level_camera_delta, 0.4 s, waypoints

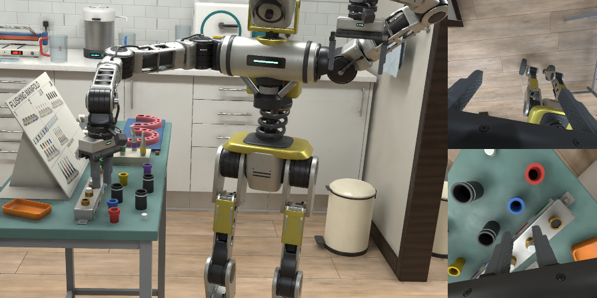R -285 546 1393, 0 100 0, -52 0 -85, 29. L 341 236 1457, 0 100 0, -96 0 27, 110. Base. Camera 626, 1 30 95, 100 -5 0

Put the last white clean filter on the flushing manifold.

R610530459500500500500 L500500500 B500500500
